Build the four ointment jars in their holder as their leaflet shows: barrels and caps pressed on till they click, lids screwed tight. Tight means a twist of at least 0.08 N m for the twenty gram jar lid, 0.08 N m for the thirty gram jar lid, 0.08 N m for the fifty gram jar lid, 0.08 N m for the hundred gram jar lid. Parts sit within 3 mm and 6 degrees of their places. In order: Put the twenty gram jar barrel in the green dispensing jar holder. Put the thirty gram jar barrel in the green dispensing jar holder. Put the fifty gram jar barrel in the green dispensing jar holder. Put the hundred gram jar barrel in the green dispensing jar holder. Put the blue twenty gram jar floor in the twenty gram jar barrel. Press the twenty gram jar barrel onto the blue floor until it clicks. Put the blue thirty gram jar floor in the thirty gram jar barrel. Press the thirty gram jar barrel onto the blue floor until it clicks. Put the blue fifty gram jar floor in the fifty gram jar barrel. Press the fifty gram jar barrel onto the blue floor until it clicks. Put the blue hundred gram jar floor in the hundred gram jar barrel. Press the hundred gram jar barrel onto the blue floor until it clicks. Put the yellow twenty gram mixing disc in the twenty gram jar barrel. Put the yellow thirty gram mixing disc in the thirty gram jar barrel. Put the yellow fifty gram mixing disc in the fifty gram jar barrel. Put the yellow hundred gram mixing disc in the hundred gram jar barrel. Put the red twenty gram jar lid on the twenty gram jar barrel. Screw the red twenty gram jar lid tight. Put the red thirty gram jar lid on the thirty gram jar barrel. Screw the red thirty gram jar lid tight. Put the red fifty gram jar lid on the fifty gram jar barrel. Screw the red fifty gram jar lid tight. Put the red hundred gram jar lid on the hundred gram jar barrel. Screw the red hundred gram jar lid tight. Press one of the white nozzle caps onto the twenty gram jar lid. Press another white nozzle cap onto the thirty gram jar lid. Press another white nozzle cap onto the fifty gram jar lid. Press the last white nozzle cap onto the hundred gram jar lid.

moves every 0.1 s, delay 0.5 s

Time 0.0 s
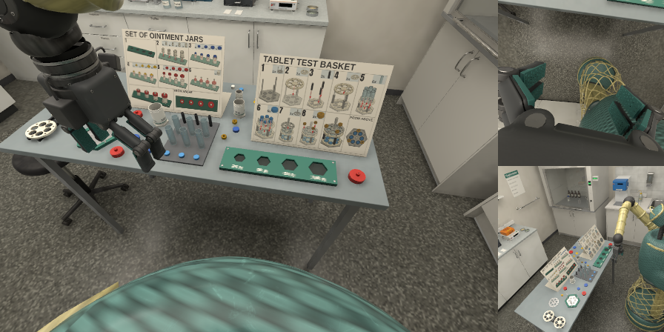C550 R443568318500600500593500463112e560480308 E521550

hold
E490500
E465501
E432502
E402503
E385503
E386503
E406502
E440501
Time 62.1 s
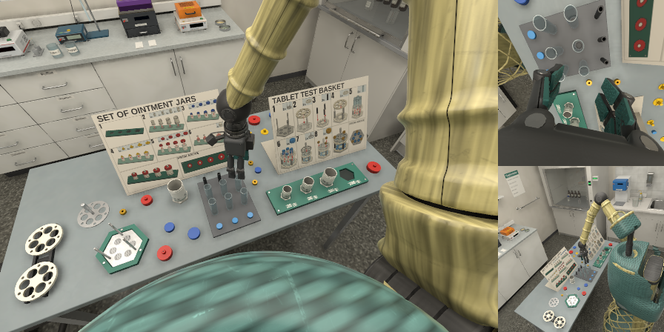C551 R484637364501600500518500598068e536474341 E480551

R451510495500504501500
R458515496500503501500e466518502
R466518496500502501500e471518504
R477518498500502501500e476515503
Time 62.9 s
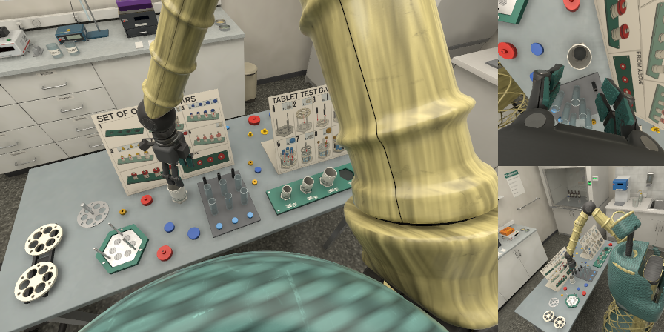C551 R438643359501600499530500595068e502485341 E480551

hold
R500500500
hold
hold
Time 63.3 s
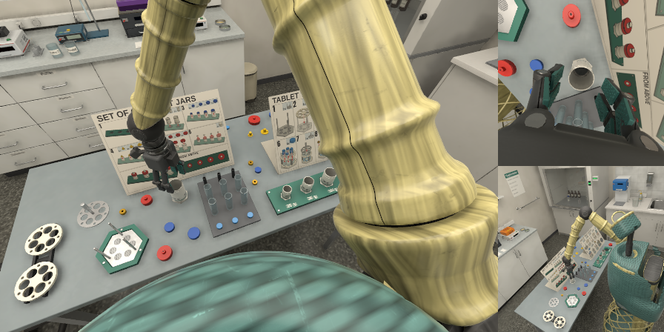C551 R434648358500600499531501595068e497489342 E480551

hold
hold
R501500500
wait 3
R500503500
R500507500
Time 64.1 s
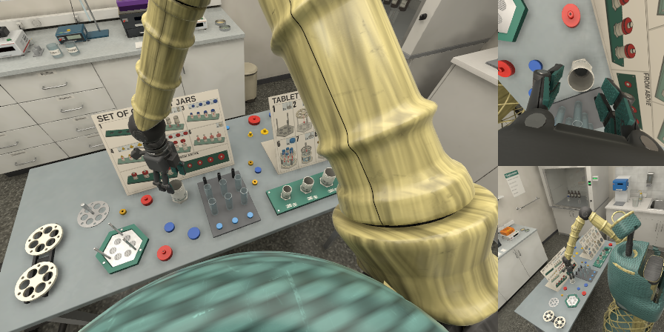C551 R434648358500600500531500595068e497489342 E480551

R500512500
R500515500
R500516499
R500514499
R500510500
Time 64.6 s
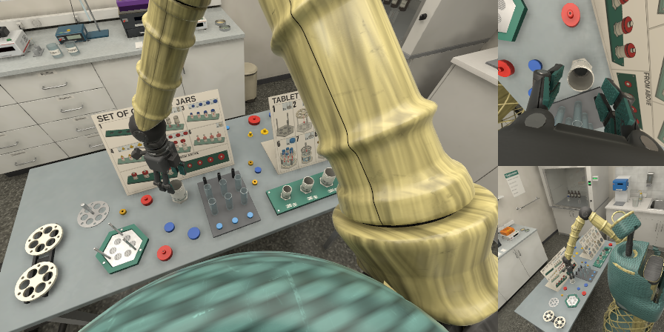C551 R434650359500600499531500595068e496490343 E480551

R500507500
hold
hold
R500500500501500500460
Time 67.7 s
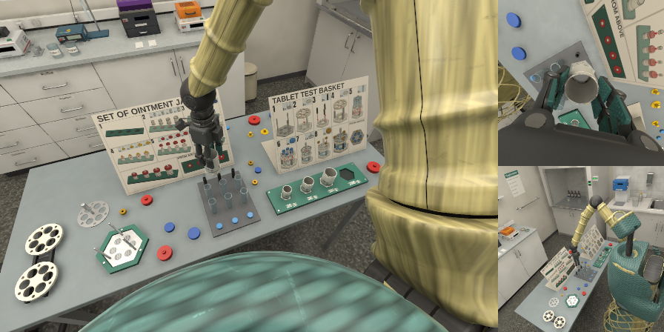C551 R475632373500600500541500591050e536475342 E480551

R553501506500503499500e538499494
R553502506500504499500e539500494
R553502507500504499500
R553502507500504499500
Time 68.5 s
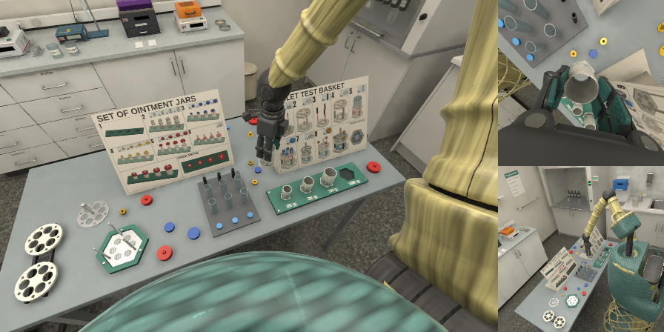C551 R520632378500600499551501586050e571473337 E480551

R554503507500504499500e537507487
R553503507500503499500
R551503506500503499500
R549506505500503499500
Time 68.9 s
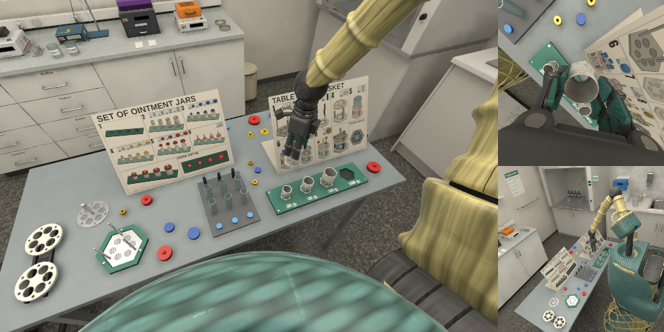C551 R543633381500600500555500584050e589474332 E480551

R545510504501503499500e524510492
R540515503501503499500e520512496
R532519501500502499500
R524521500500501499500
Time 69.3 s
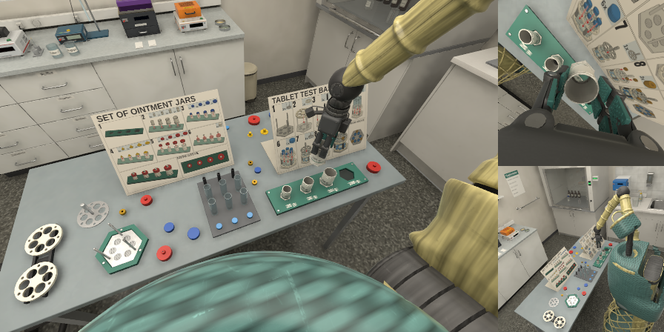C551 R570636383499600499560501580050e606479326 E480551

R515520499500501499500
R509517499
R504511499
R501506500
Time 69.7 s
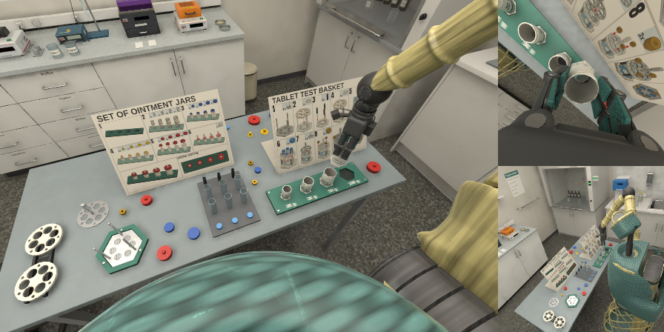C551 R586641384499600500563501578050e616484324 E480551

hold
hold
R499499499500501500500
hold
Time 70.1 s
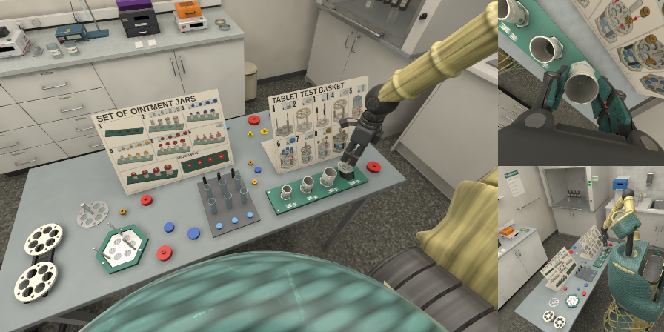C551 R592650384500600499564500577050e617488328 E480551

hold
hold
hold
hold
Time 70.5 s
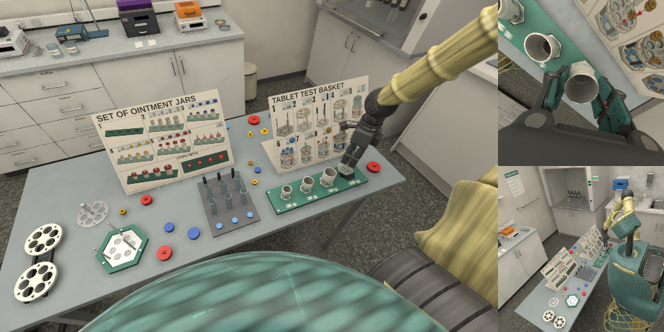C551 R592650384500600500564500577050e616488329 E480551

R499499499
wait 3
R502502498
R504504495500499500500
R505506494
R505508494
R503510496
R501510499e499506508
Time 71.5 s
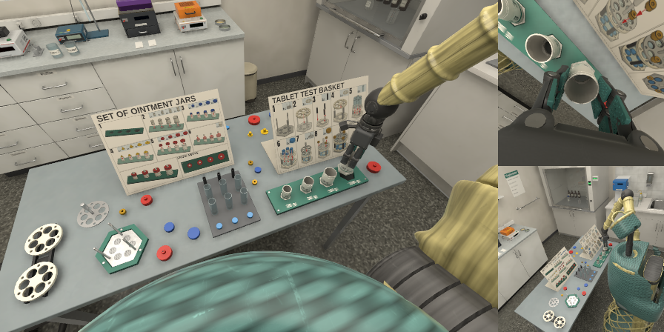C551 R592650384500600500564500577050e616488329 E480551

R500510500e499506508
R499511499e498507509
R500512499e497507509
R500511500500500500500e499507507
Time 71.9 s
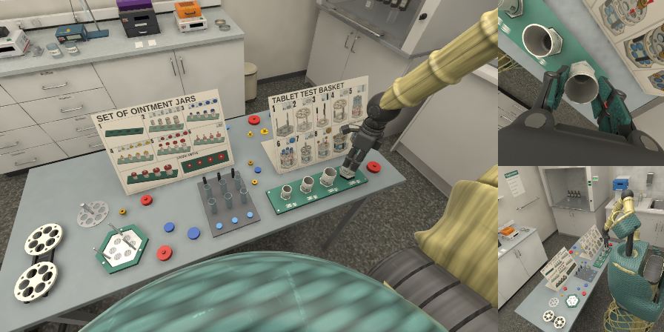C551 R595654381500600499564500577050e617490330 E480551

Re500506505
R500508499
hold
hold
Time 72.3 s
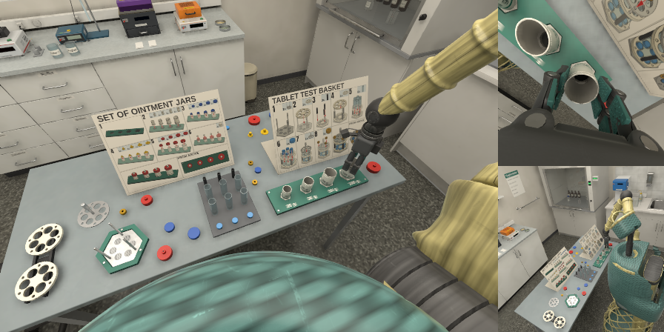C550 R595657382500600500564499577050e616492333 E480551

R500503499499499500500
R500498499
R500497499
hold
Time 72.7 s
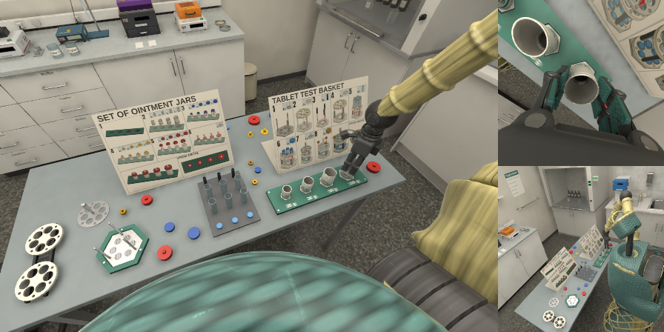C550 R595658382500600501564499577050e616492333 E480551

hold
R500498499500500499518
R500499499
hold
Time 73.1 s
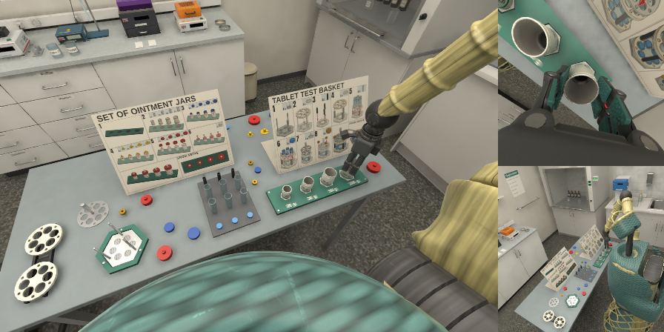C551 R595657381500600500564500577049e616492332 E480551

hold
R499500500
hold
hold
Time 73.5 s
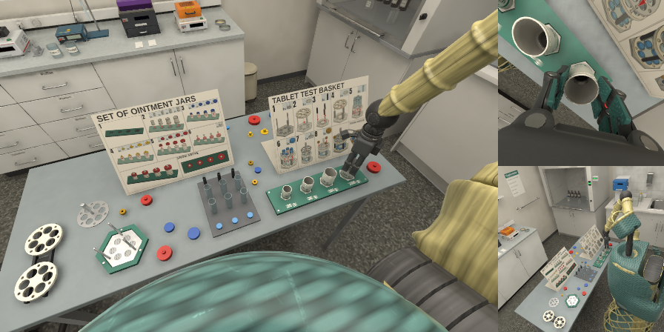C551 R595657381500600501564499577063e616491332 E480551

hold
R499497500
R499494500
R499489499
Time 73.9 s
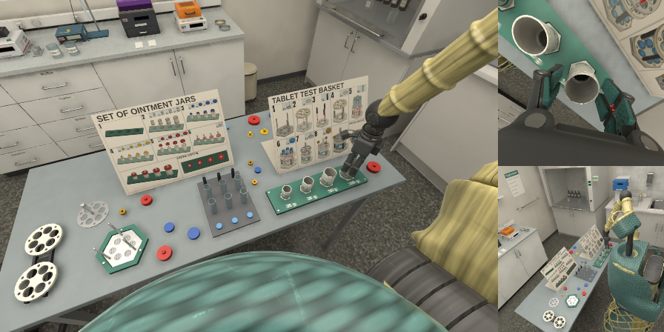C551 R595657381501600500564499577068e615491333 E480551

R498484499
R494481498
R490480497
R482480496e497488489
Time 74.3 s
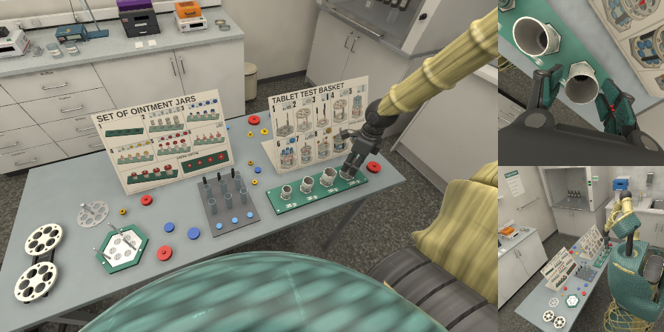C551 R595656381501600500564499577068e615491332 E480551

R474481495499500500496e492487492
R466484493e480485500
R459487492500500500489
R454491493
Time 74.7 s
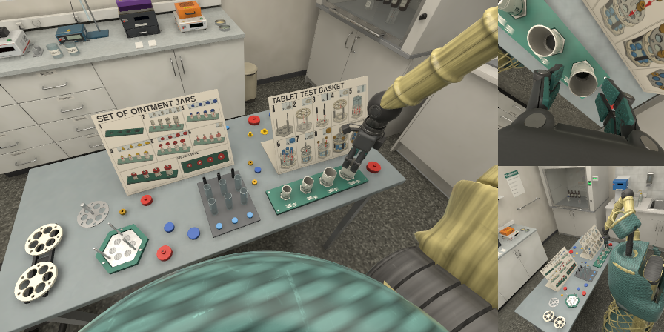C551 R592647380501600501564499577068e615486327 E480551

R452495494500500501482
R450498495
R449501498500500501489e461497518
R448503500e460500519
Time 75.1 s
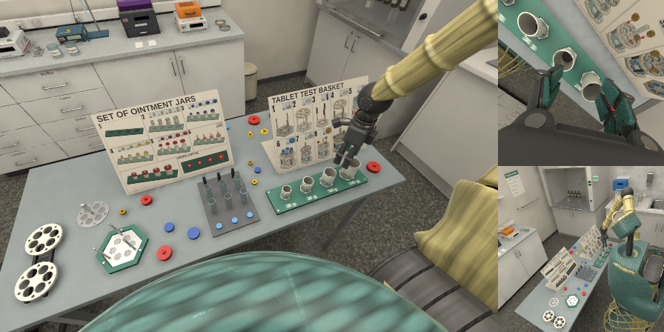C551 R578642378501600500564499577068e606479326 E480551

R448505501e459502519
R450507503e459504519
R451508505e460507518
R452511508e461511519
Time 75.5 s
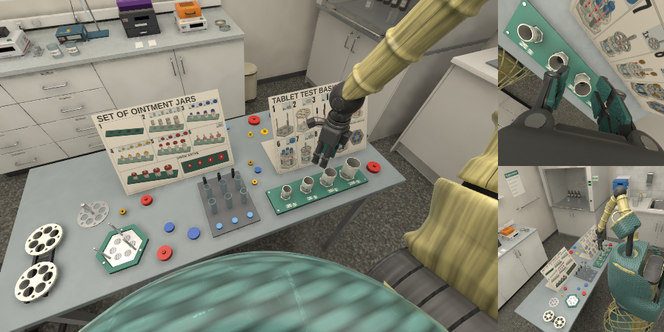C551 R556641376501600500564499577045e587475333 E480551

R453515511500500500497e462515521
R457520514e464519523
R461523517500500501497e466522523
R469526516e471524522
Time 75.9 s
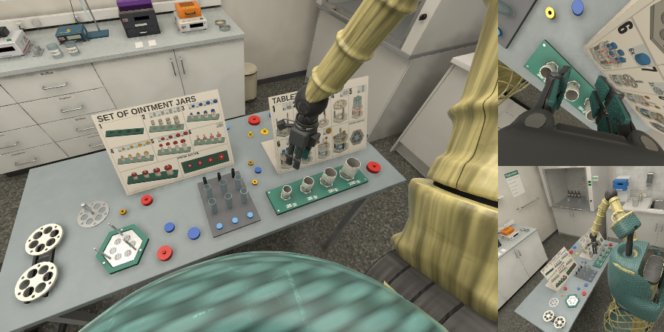C551 R534644377501600500564499577045e568476342 E480551

R476528514e475525520
R485525511e481523517
R491520507e486516512
R496512503e491510507
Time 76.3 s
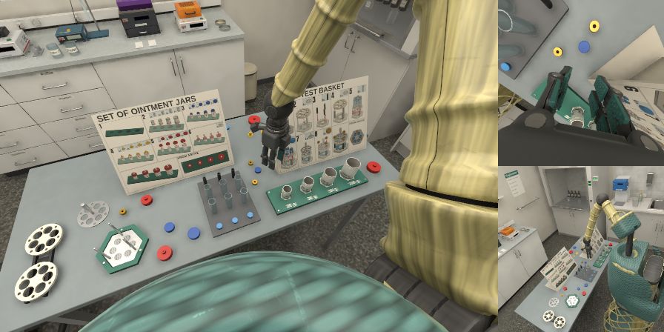C551 R513653384501600499563500577042e551484352 E480551

R499507501e495505503
Re498502501
hold
hold
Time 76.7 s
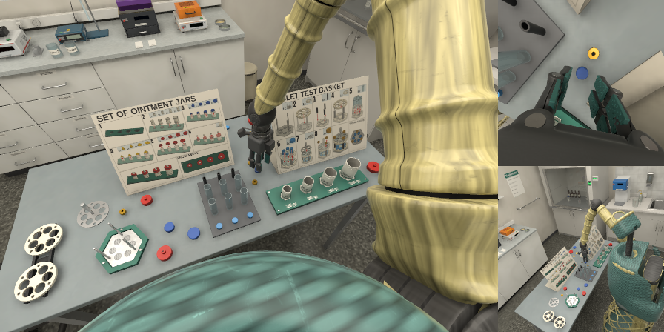C551 R508663388501600499564500577042e542493359 E480551

hold
R499503500
R499506500
R499510500
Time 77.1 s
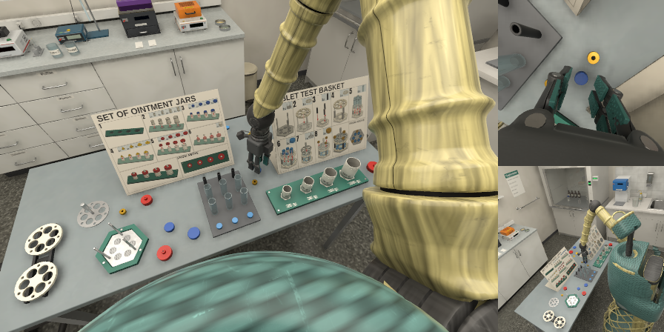C551 R507665388500600500564500577042e541495360 E480551

R500512500
R500510500
R500507500
hold
hold
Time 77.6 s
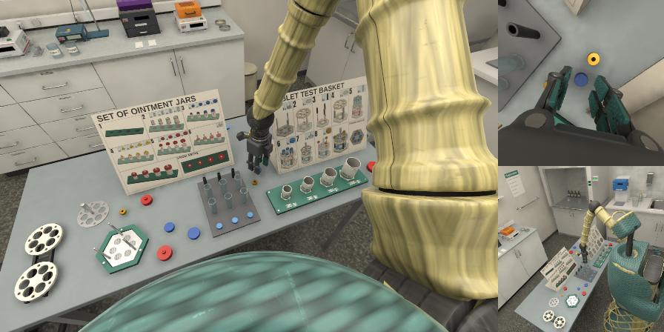C551 R507668388500600500563500577042e539497361 E480551

hold
R500500500500500500460
R500500500500500500460
R500500499500500500463
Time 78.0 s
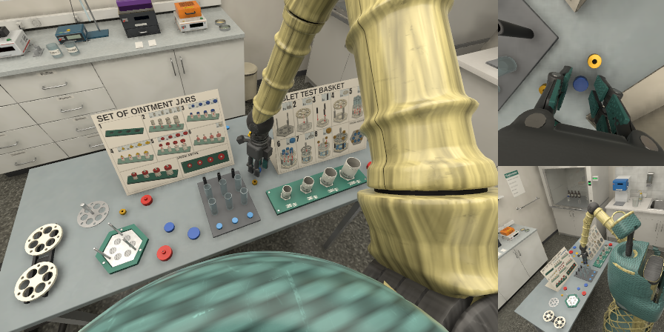C551 R507671388500600500563500577042e537499363 E480551

hold
hold
hold
hold
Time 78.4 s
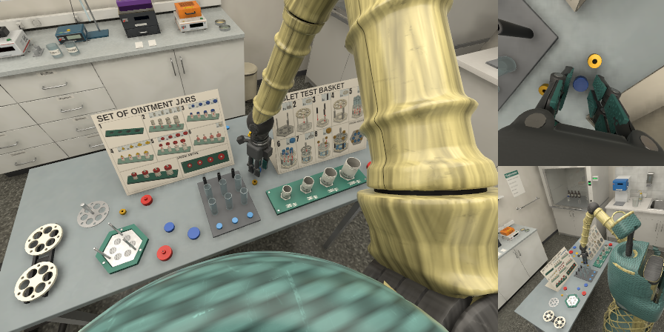C551 R507671389500600500563500577024e537499363 E480551

hold
R500498500
R500495500
R500491498500497500500
R501487496500495500500
R503484493500492500500
R504483490500488500500
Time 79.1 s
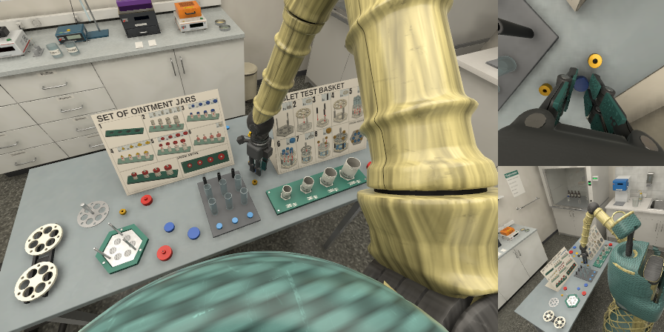C551 R507670388500600500563500577024e537499363 E480551

R506484487500485500500e517487491
R508486485500483500500e519488492
R509488484500482500500e518489492
R509489484500481500500
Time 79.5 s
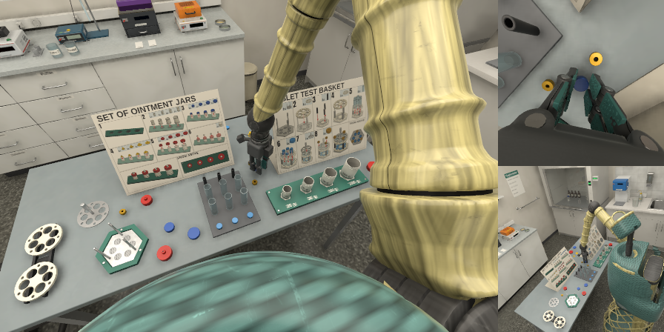C551 R508665387500600500558500582023e541495360 E480551

R509490484500481500500
R509491484499482500500
R510492484499482500500
R510492484500481500500
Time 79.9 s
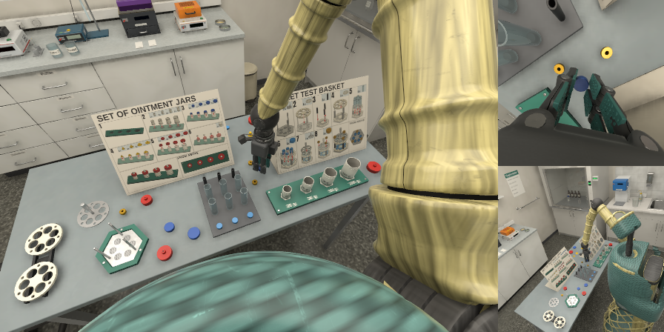C551 R511659381500600501538500592023e548489356 E480551

R510492484500481499500
R510492484500482499500
R510493483500482500500
R511493484500482500500e521495493
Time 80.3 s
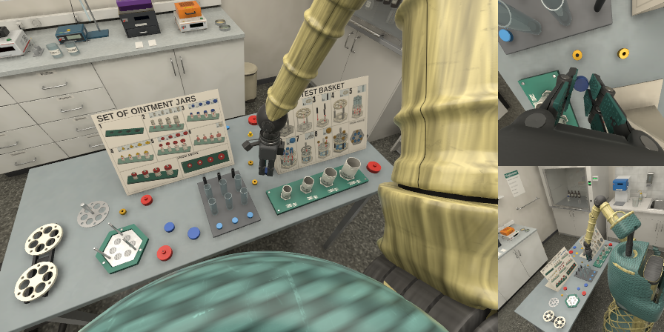C551 R515655374500600500511500599023e555485353 E480551

R511493483499482500500e521496493
R511494482499482500500e516495493
R510497483500483500500e509496494
R509501484500485500500e503498497
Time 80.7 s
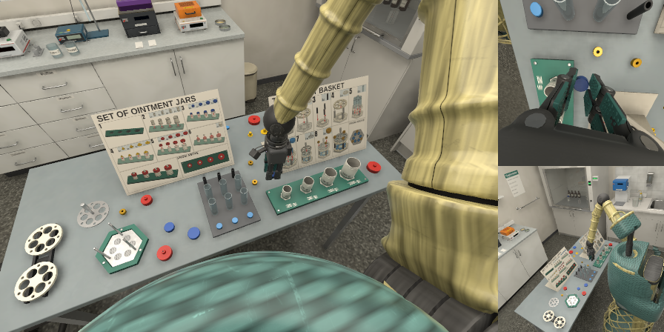C551 R520652367500600501482499598023e560481349 E480551

R507504488500489499500e498500500
R505505493500493500500e494501502
R502505496500496500500e494502503
R501504498e494502503
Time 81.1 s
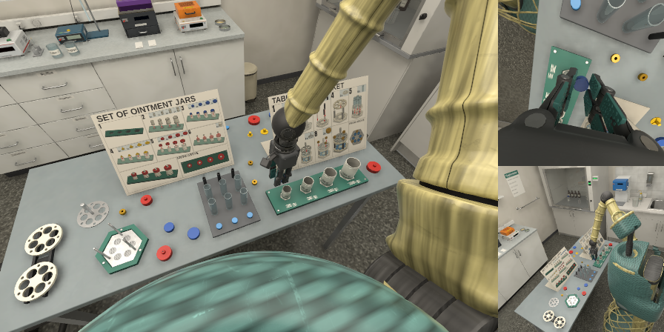C551 R525649359499600500453499588023e567479345 E480551

Re495501502
R500502499
hold
hold
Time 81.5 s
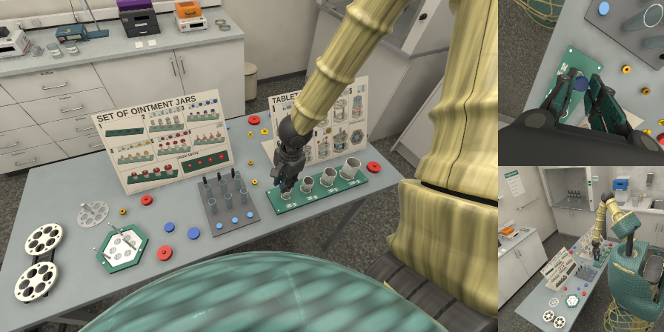C551 R527651355499600500442499582023e565479346 E480551

hold
R500500500
hold
hold
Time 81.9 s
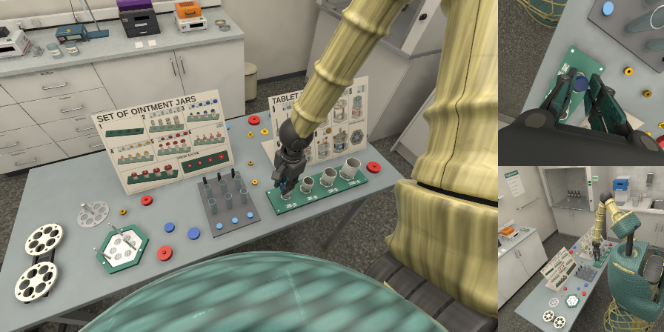C551 R528652355500600500442500581023e563480347 E480551

hold
R500501500
R502502501
R504503503
R505503504
R506503504
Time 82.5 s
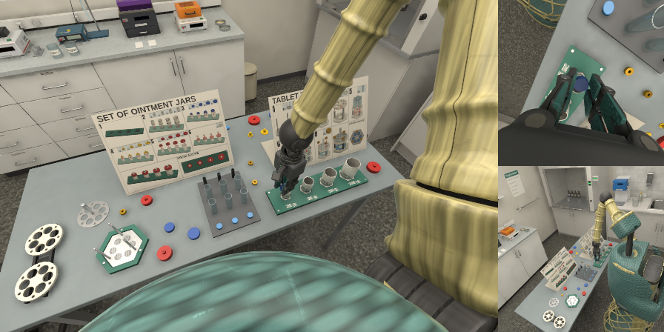C551 R528653355500600500442500581023e563480347 E480551

R506503504
R505503503
R503504502
R501504501
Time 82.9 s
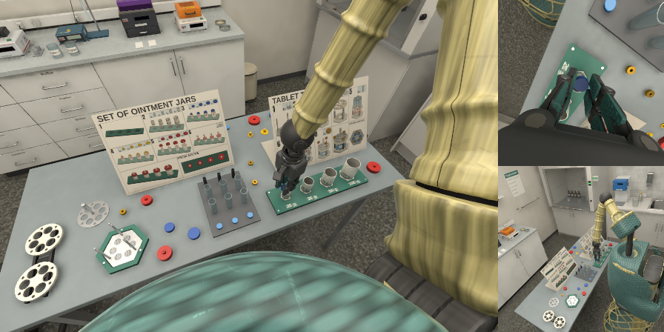C551 R529654356500600500442500581023e564481348 E480551

R500503501
R500504500
R500505499
R499505500
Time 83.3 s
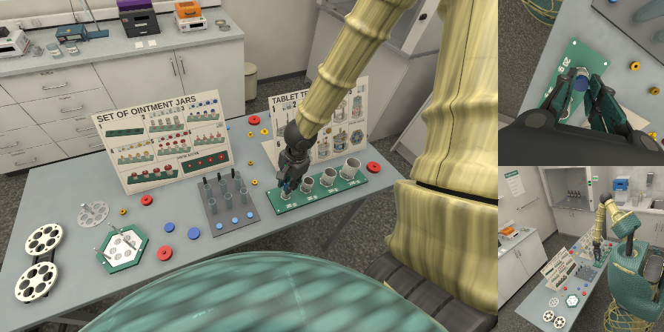C551 R531655358500600500442500581023e565482349 E480551

R499505500
hold
hold
R500502500500500500510
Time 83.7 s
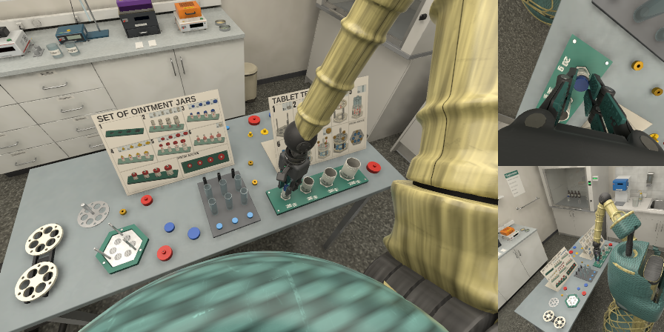C551 R532658358500600500442500581023e563484350 E480551

R500502500500500500507
hold
hold
hold
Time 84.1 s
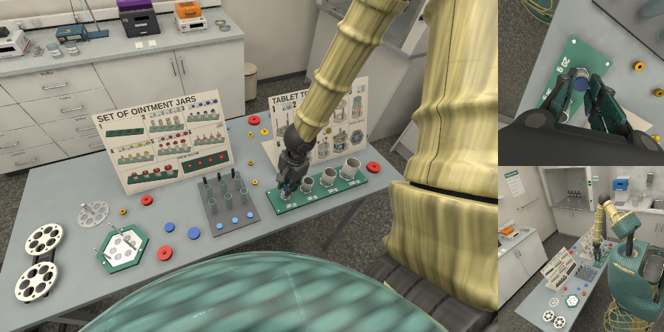C551 R531658358500600501442499581023e562484351 E480551

R500499500
R500497500
R500497499
hold
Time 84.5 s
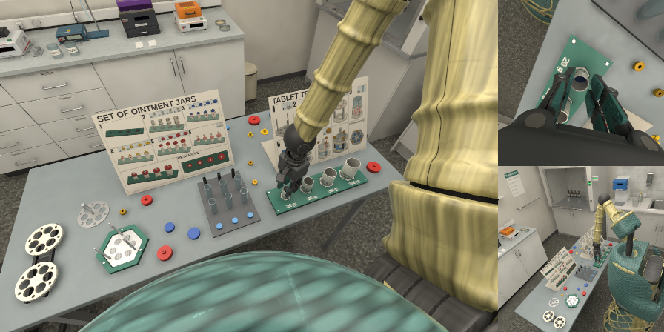C551 R531658358500600501442499581030e562484351 E480551

hold
hold
hold
R499497500
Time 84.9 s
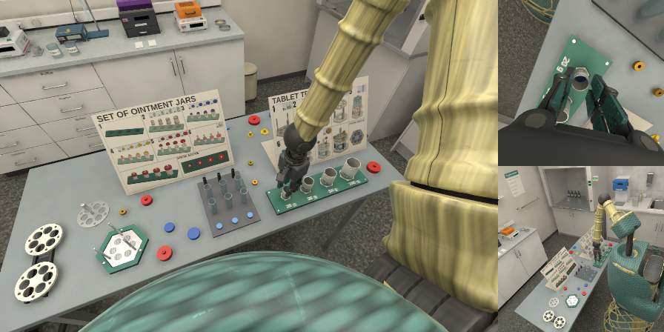C551 R532658358500600500442499581031e562484350 E480551

R499495500
R496491498e508495494
R491487497e510493491
R483484495500501500500e504491490
R475482493500501500503e496490490
R465484490499502500500e485490493
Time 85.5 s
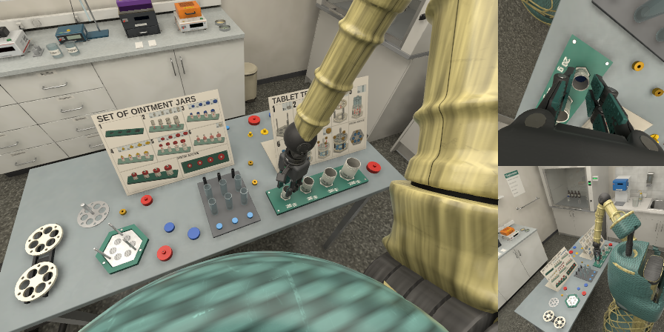C551 R531657358500600501442499581031e562483349 E480551

R458487488499502500506e475492495
R454491487500502500500e466494497
R452494486500503500505e462497499
R451497485500503500500e459499499
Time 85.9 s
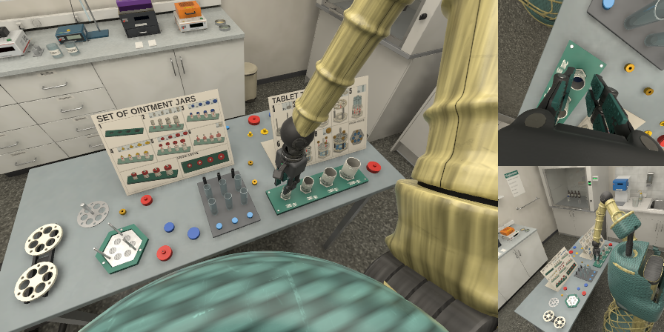C551 R526650356500600501443499582031e563478345 E480551

R450499486500503501504e458501499
R449500486500502501500
R449501486500502501500
R450503485499503501500
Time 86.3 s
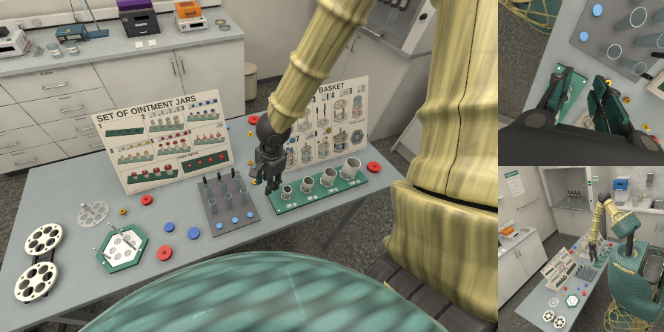C551 R505645350501600500446500584042e548475343 E480551

R450504485499503501500
R451506486500503501500e461510496
R451507485500503501503
R450509485500503501500
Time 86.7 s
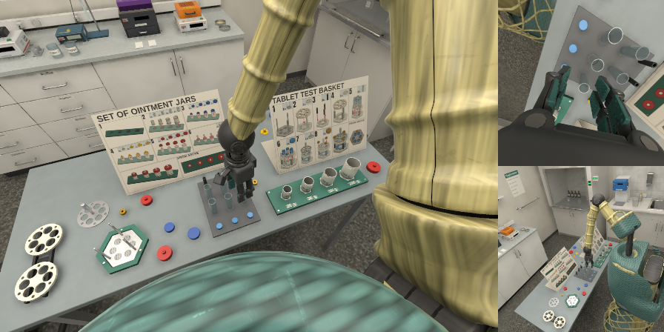C551 R482645344501600501449500586046e528476342 E480551

R452511485500502501500
R454515485500502501500
R457518487500502501500
R465522489500502500500e463522497
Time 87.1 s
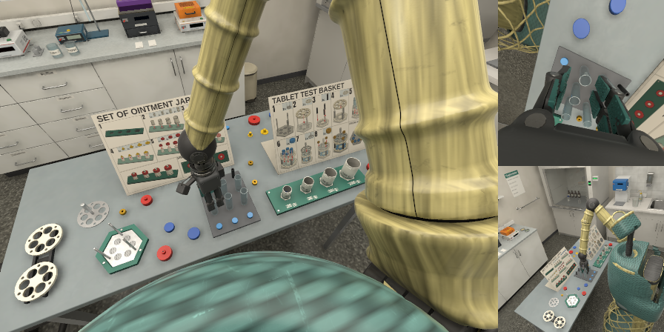C551 R463647338501600500453500588047e511480340 E480551

R472524491500502500500e467522498
R482522495500501501500
R490518497
R495511499
